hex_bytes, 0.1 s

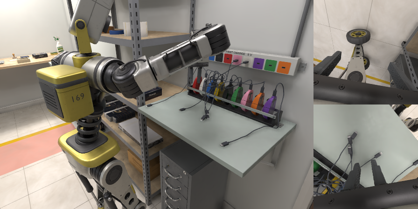R 183 303 900, -1 100 -6, -100 -1 -8, 26. L -459 885 1010, 9 92 -37, 80 16 58, 110. Base. Camera 1408, -1 43 90, 100 3 0

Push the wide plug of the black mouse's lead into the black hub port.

85B7A88D17798909B8C3A800800800800800800000800800800
